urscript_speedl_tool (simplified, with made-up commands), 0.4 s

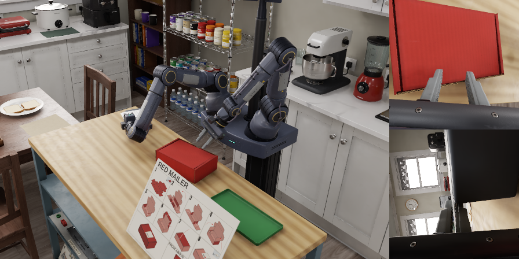R -341 999 1923, -38 9 92, 4 100 -8, 4. L 50 961 1617, -57 82 -1, -57 -38 73, 36. Base. Camera 1075, 1 48 88, 100 -2 0

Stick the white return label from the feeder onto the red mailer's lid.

right: speedl(in_tool([-0.009, -0.006, 0.000, 0.00, 0.00, 0.00]), a=5)
right: rq_move(255)
left: speedl(in_tool([0.000, 0.000, 0.000, 0.00, 0.00, 0.00]), a=5)
left: rq_move(171)
set_base([0.000, 0.000, 0.000])
